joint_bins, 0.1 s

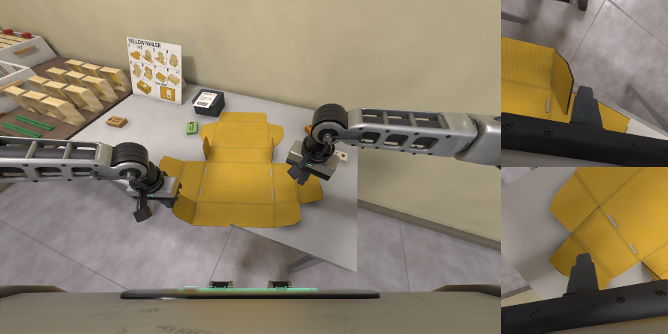R joints 74 45 -93 115 -107 82 -77, 372 -151 112, 0 0 -100, 51 86 1, 0. L joints 85 60 -120 122 -112 63 -114, 322 242 59, 0 0 -100, 4 100 0, 0. Torso joints 457. Base. Head 0 54. Camera 113 0 540, 58 0 -81, 0 -100 0

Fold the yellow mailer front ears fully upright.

127 134 126 138 125 127 118 0 128 128 128 128 128 128 128 0 128 128 128 128 128 128
